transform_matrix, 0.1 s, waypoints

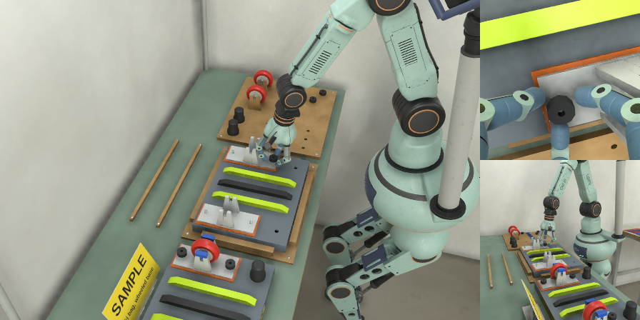R 351 18 51, 13 -3 -99, 58 -81 10, 33, tips 0 -24 146, 21 12 147, -21 12 147. Base. Camera 384 1141 1074, 5 -73 -68, -100 -7 1
matrix: 0.803 0.581 0.132 0.351 0.589 -0.807 -0.031 0.018 0.088 0.103 -0.991 0.051; gripper: 0.033; thumb: 0.000 -0.024 0.146; index: 0.021 0.012 0.147; middle: -0.021 0.012 0.147
base: 0.000 0.000 0.000

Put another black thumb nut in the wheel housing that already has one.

matrix: 0.803 0.581 0.132 0.351 0.589 -0.807 -0.031 0.017 0.089 0.103 -0.991 0.077; gripper: 0.035; index: 0.022 0.013 0.147; middle: -0.022 0.012 0.147
